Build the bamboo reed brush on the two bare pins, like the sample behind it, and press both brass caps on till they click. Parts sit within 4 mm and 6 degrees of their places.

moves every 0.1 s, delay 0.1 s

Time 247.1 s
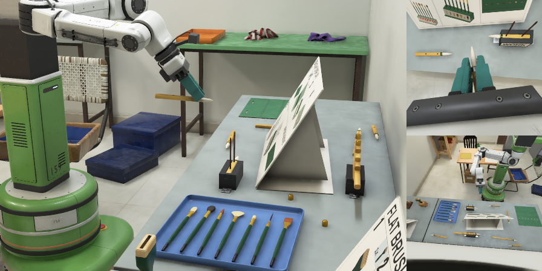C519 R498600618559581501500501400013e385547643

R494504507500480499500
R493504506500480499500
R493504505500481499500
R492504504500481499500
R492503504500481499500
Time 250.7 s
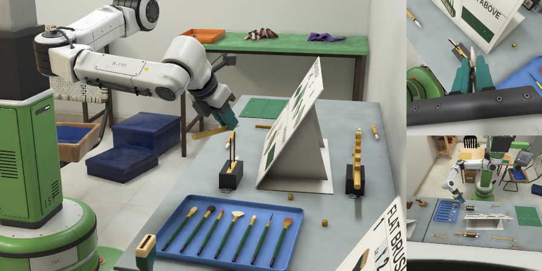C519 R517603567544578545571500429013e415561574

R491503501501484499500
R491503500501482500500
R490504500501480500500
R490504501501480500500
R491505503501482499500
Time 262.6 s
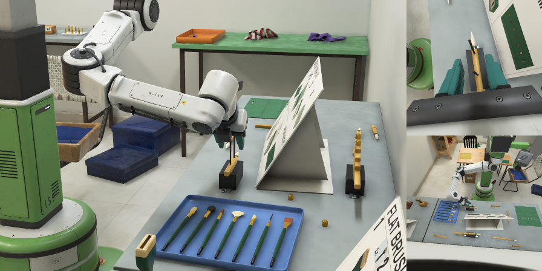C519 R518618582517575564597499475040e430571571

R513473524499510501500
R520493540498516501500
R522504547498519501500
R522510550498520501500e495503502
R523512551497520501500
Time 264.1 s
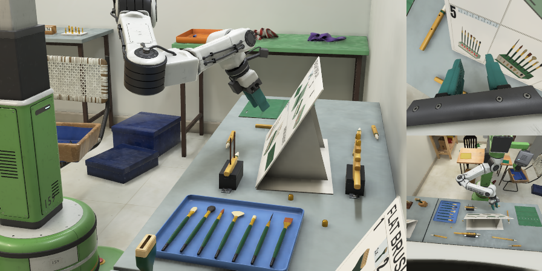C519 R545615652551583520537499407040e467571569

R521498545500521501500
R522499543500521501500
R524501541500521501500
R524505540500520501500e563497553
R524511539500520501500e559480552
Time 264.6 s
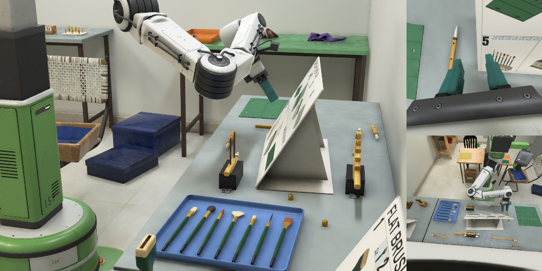C519 R557615675553585500500500400040e508579591

R525520537500519500500e552473552
R523529532500517500500e539482547
R516535522500512499500
R509534512500507499500
R503526505
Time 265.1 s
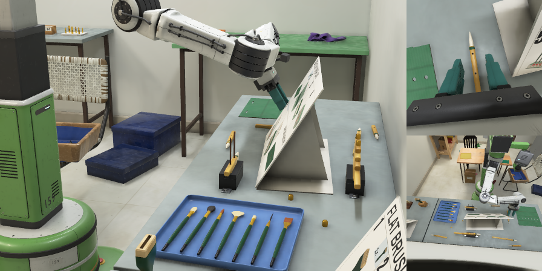C519 R568629690551585484471499404040e531572616

R501515502
R500506500
hold
hold
R499500500
hold
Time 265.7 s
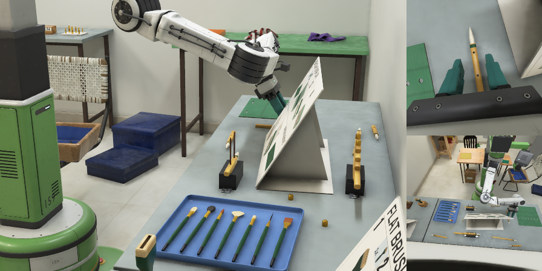C519 R569634691551584484470500404040e531576618

R499502500
R500506500
R500512500501499501500
R499516501501499501484
R499516500
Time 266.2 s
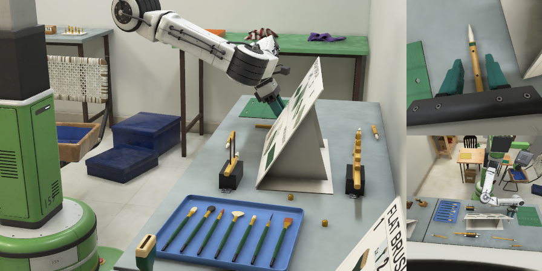C519 R569638691550585485471500404040e530578618

R500514500
R500511500
R500509500
R500505500
hold
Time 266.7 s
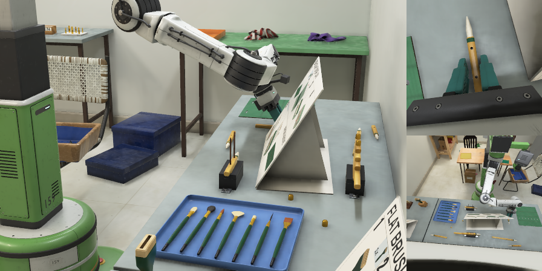C519 R569645691550585485471500404024e529581618

hold
R499499500500500500476
hold
R500500500
hold
hold
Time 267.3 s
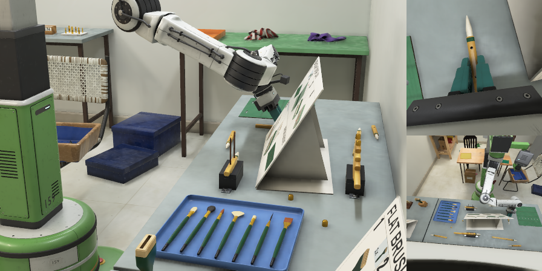C519 R568645691550585485471500404013e529581618

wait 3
R500494500500499500500
R499487500
R498475498500496500500
R496465495500493501500
R493456491500489501500
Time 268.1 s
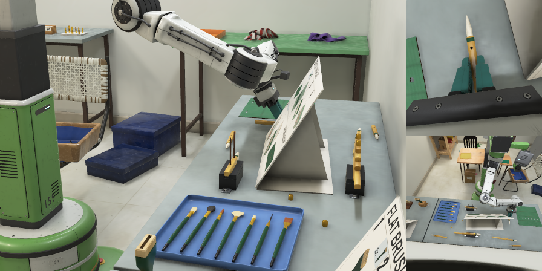C519 R568640691551585487474500403013e529578617

R489452488500484502500
R487452485500482502500
R486455483500481502500
R485458481500481502500
R484461477500481502500
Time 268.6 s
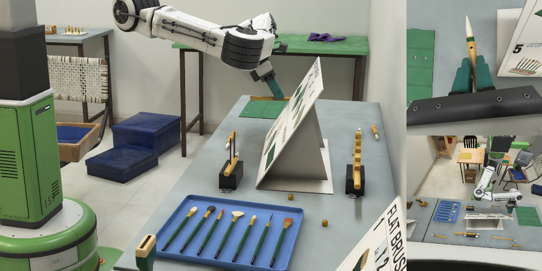C519 R562616684550586501502500400013e525562601

R483464473500480502500
R481467469500480501500
R478470464500482501500
R477475459500484501500
R477481455500485501500
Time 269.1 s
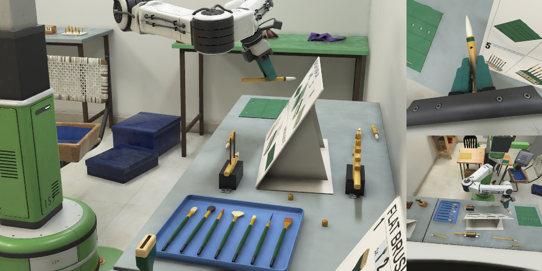C519 R553597669545588517536500407013e504549580

R477487452500486501500
R477491451500488500500
R478495450500489500500
R478500449500490500500
R479503449500490500500
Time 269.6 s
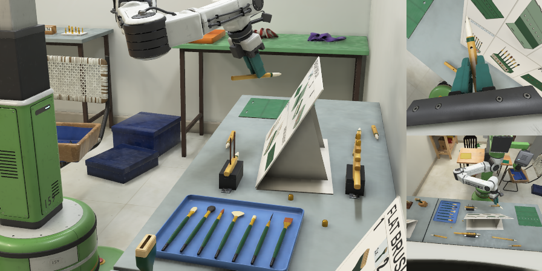C519 R540590644539588527557500418013e465551565

R479504449500490499500
R480505449500489499500
R480507449500489500500
R480509449500488500500
R480510449500487499500
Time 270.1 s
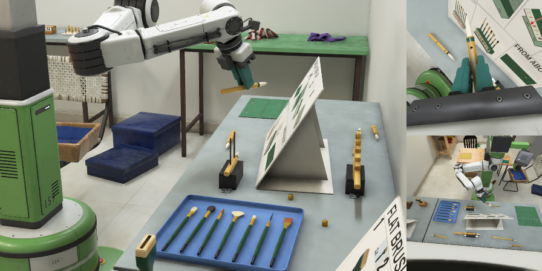C519 R529593617534587535571500429013e434560568

R481510450501486499500
R481511450501485500500
R481512450500484500500
R481514450500483499500
R482516452501483499500
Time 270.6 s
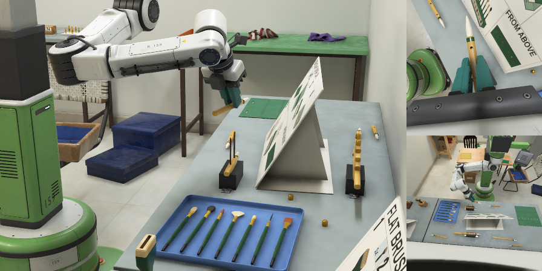C519 R519598590525586544586500450013e424566571

R485519459501484500500
R488519469500486500500
R493517483499490500500
R497513496500495500500
R500507501500498500500
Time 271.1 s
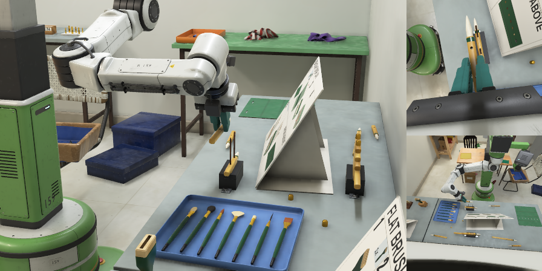C519 R512607572514585551596500473013e427567571

R501502501
hold
hold
hold
hold
R503500505
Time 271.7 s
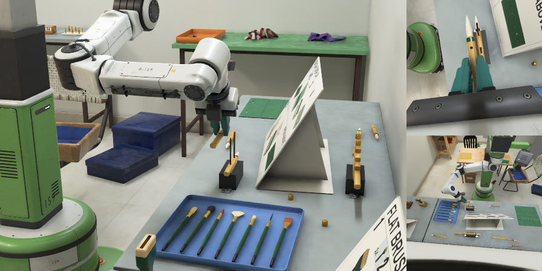C519 R512609572513585551597500475013e427568571

R506501510
R511503519
R515503525
R514503524
R510504518
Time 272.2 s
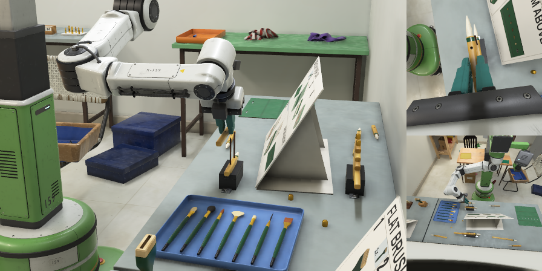C519 R516610579513585551597500475013e429570571

R505505510
R502505504
R500505500
R500506499
R500508499
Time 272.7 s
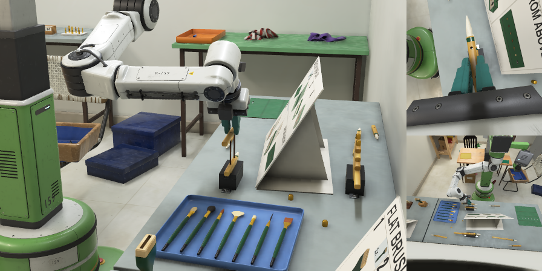C519 R519613584513585551597500475013e431572571

R500511500
R500518500
R499526500
R499530500
R500528500
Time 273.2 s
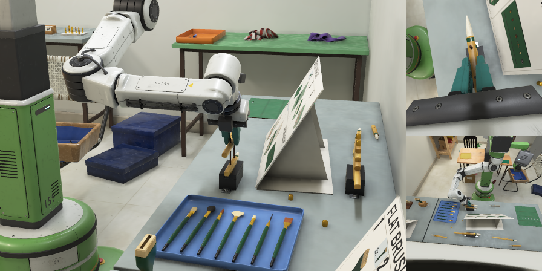C519 R519621584513585551597500475013e431576573

R500522500
R500514501
hold
R500502500
hold
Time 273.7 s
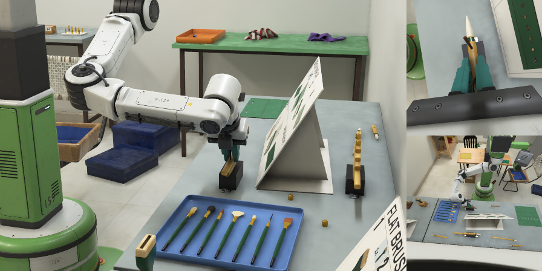C519 R519631584513585551597500475013e431581574

hold
R500500500500499500511
hold
hold
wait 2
R500500500
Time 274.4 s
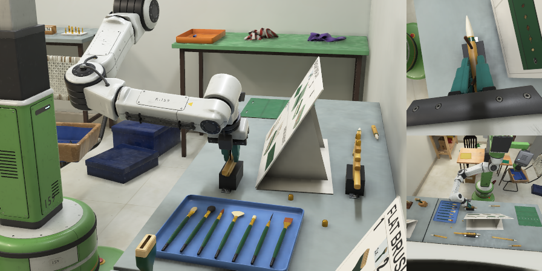C519 R519631584513585551597500476018e431581574

hold
hold
R500496500500500500516
R500491499
R499481498
R499470497
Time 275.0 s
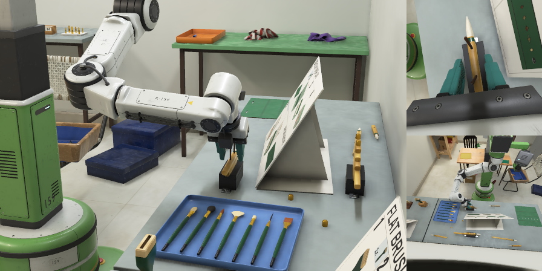C519 R519630584513585551597500476040e431580574

R499459496
R499450496
R499446495500501500500
R499444494
R499444494500502500500
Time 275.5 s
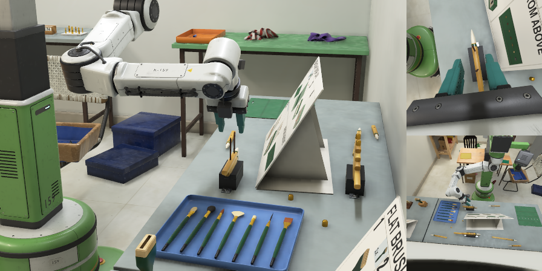C519 R518608582513585551597500475040e431568570

R499445493500504500500
R499445491500506500500
R500445489500508501500
R501447488500511501500
R502449486500515500500
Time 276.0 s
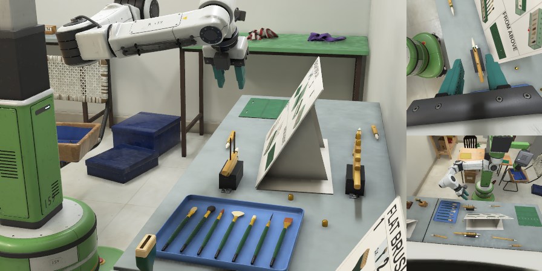C519 R518578577517585549594500467040e431552567

R503455485500518500500
R504464484499519500500
R504474484499519500500
R504481485499519500500
R505487485500519501500
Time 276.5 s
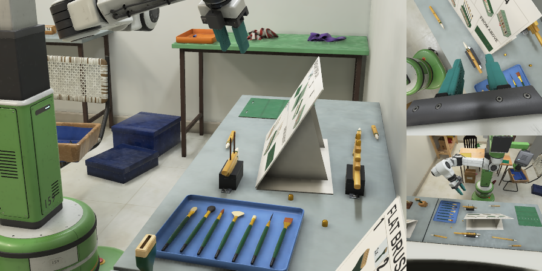C519 R520557569531586541580500439040e428539568

R506491485499519501500
R506495485499519501500
R505497485499519501500
R506500485499520501500
R506502485499520501500
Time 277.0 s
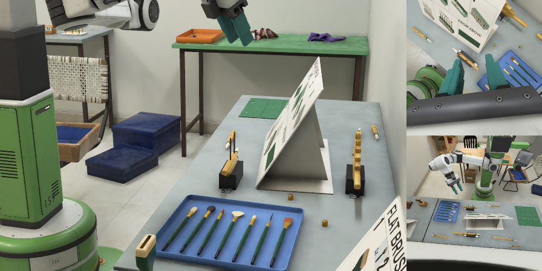C519 R522553561541587527554500416040e425533569

R507504484499519502500
R507505483499519502500
R508507483499519502500
R508509483499519503500
R509510483499519503500
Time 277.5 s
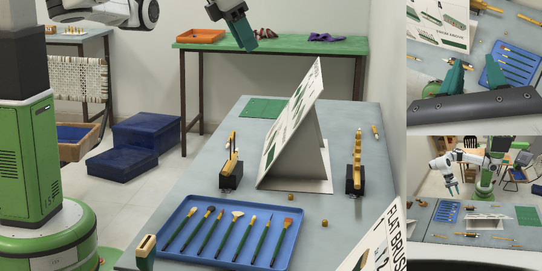C519 R526555553545589510521501402040e425529570

R509512484500519503500
R508512485500518502500
R508512487500516502500
R505510490500512502500
R504506494500508501500
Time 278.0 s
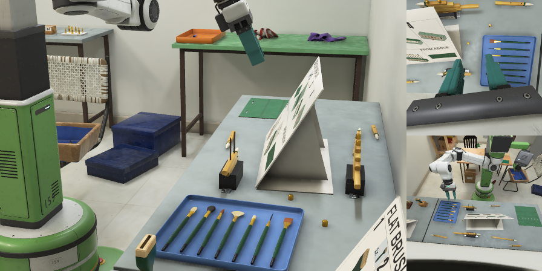C519 R531561544541591496488501401040e429525570

R502503496499504501500
R501501499
R500500500500501500500
hold
hold
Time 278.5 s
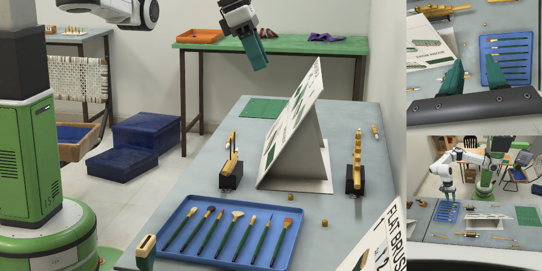C519 R532563543540591492480500402040e430524570

hold
B502504500
B505511500
B508518500
B512525500
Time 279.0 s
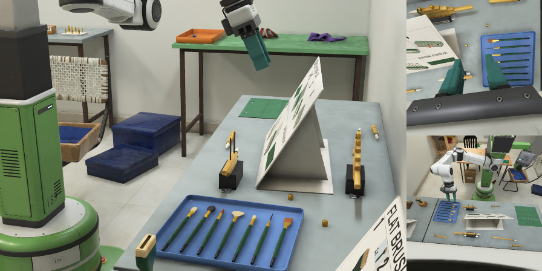C519 R534563545540591492480500402040e432524571

B515532500
B518539500
B520545500
B523550500
B525554500
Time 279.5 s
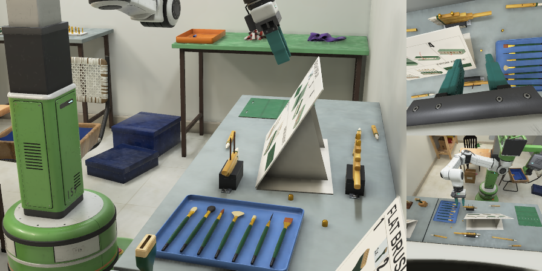C519 R549563563540591492480500402040e445524588

B526558500
B527560500
B529562500
B529563500
B529563500
